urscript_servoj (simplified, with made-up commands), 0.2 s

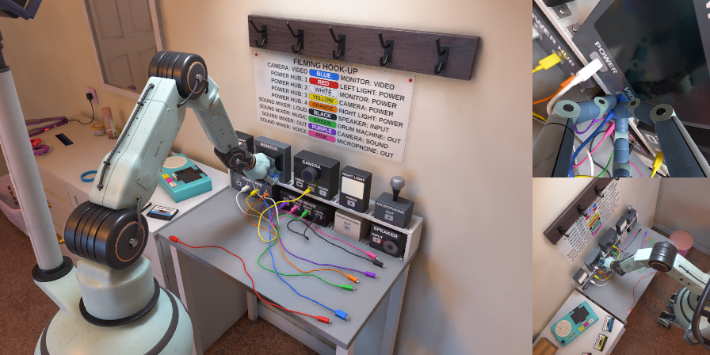R joints -14 41 108 32 -24 40, 649 117 151, 76 -2 -65, 31 -87 38, 6, tips 0 -15 145, 0 -1 138, -14 9 146. Torso joints 318. Base. Camera -289 -666 863, 65 56 -51, 64 -77 -4
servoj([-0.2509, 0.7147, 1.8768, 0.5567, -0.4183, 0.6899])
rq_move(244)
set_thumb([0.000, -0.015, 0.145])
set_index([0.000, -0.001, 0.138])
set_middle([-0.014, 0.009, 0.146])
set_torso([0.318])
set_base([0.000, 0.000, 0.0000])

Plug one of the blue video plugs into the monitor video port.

servoj([-0.2511, 0.7173, 1.8827, 0.5413, -0.4317, 0.7068])
rq_move(245)
set_thumb([0.000, -0.017, 0.145])
set_index([0.001, 0.000, 0.138])
set_middle([-0.015, 0.009, 0.147])
